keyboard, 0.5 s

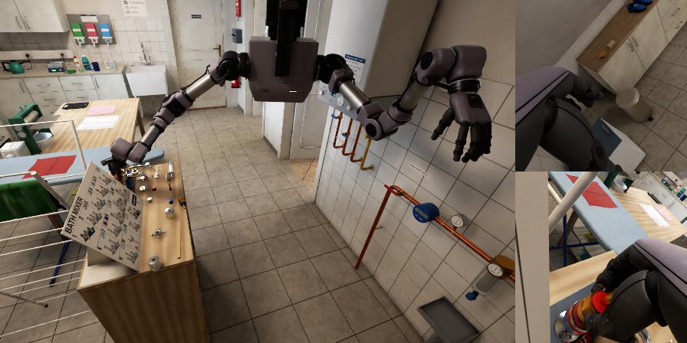R -671 714 973, -5 100 -2, -76 -3 65, 23, tips 15 26 124, 22 64 125, 5 64 125, -12 43 56, -28 40 51. L 523 301 582, 0 100 0, 2 0 100, 96, tips 15 12 123, 26 -105 124, 5 -106 125, -16 -106 122, -40 -102 103. Base. Camera 831, 1 57 82, 100 -3 0

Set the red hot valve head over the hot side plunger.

R> f4 thumb -2 -21 6 index 1 13 4 middle 0 11 4
